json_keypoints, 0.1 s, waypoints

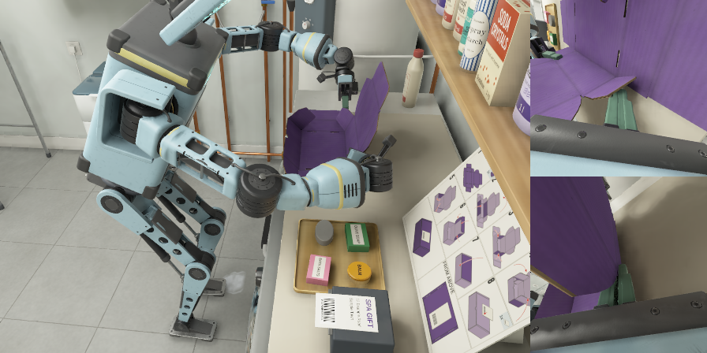R 609 -59 920, -15 92 -36, 93 0 -37, 2. L 585 215 904, 5 -78 -62, 7 63 -78, 0. Base. Camera 473 -1098 1631, -11 79 -61, 99 11 -3
{"right": {"points": [626.6, -170.3, 963.0, 598.7, -59.5, 924.4, 619.5, -59.5, 916.1]}, "left": {"points": [579.2, 308.5, 978.9, 585.9, 221.1, 896.3, 584.6, 208.6, 911.9]}, "base": [0.0, 0.0, 0.000]}

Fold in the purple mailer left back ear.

{"right": {"points": [626.4, -169.9, 963.0, 599.7, -59.1, 924.0, 618.7, -59.1, 916.5]}, "left": {"points": [558.0, 295.0, 989.5, 570.4, 211.2, 904.0, 568.1, 198.0, 918.9]}, "base": [-0.1, -0.2, 0.000]}
